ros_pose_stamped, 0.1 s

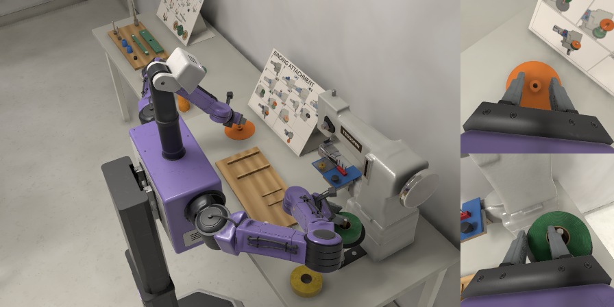R 516 -198 222, 76 -11 -64, -15 -99 0, 41. L 496 567 64, 55 41 -73, 60 -80 0, 48. Base. Camera -204 -1096 1627, 26 67 -70, 91 -42 -6
right_pose: {position: {x: 0.5156, y: -0.1980, z: 0.2220}, orientation: {x: 0.903, y: -0.066, z: 0.423, w: 0.032}}
right_gripper: {position: 0.0413}
left_pose: {position: {x: 0.4959, y: 0.5674, z: 0.0644}, orientation: {x: -0.882, y: -0.295, z: -0.348, w: 0.116}}
left_gripper: {position: 0.0477}
base: {forward: 0.0000, left: 0.0000, turn_left: 0.000}

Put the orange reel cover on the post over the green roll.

right_pose: {position: {x: 0.5161, y: -0.1982, z: 0.2208}, orientation: {x: 0.903, y: -0.067, z: 0.422, w: 0.031}}
left_pose: {position: {x: 0.5020, y: 0.5704, z: 0.0362}, orientation: {x: -0.883, y: -0.294, z: -0.347, w: 0.116}}
